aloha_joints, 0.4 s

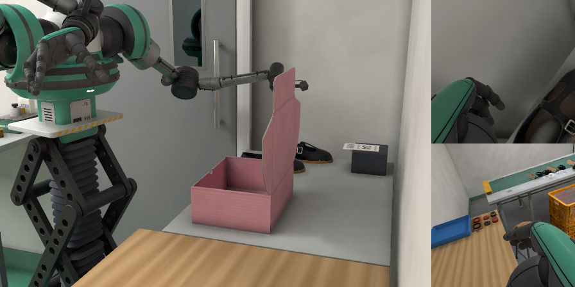R joints -10 139 17 133 -107 91 7, 425 -377 418, 72 -30 -62, -35 -94 5, 96, tips 15 -12 123, 21 106 124, 4 106 125, -13 107 122, -28 104 102. L joints 14 49 7 79 14 -91 64, 413 627 114, -8 -6 -99, -14 -99 7, 37, tips 15 -11 124, 15 -82 126, 7 -43 74, -10 -41 66, -21 -39 59. Torso joints 380. Base. Camera 1083 -966 531, -51 82 -27, 85 52 -1
[0.249, 0.859, 0.115, 1.376, 0.245, -1.588, 1.121, 0.38, 0.015, -0.011, 0.124, 0.015, -0.082, 0.126, 0.007, -0.043, 0.074, -0.010, -0.041, 0.066, -0.021, -0.039, 0.059, -0.169, 2.419, 0.290, 2.319, -1.875, 1.597, 0.126, 1.00, 0.015, -0.012, 0.123, 0.021, 0.106, 0.124, 0.004, 0.106, 0.125, -0.013, 0.107, 0.122, -0.028, 0.104, 0.102, 0.380, 0.000, 0.000, 0.000]

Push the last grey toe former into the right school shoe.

[0.022, 0.849, 0.328, 1.436, 0.419, -1.322, 0.969, 0.39, 0.015, -0.011, 0.124, 0.015, -0.082, 0.126, 0.007, -0.043, 0.074, -0.010, -0.041, 0.066, -0.021, -0.039, 0.059, -0.169, 2.419, 0.290, 2.318, -1.876, 1.596, 0.125, 1.00, 0.015, -0.012, 0.123, 0.021, 0.106, 0.124, 0.004, 0.106, 0.125, -0.013, 0.107, 0.122, -0.028, 0.104, 0.102, 0.380, 0.000, 0.000, 0.000]
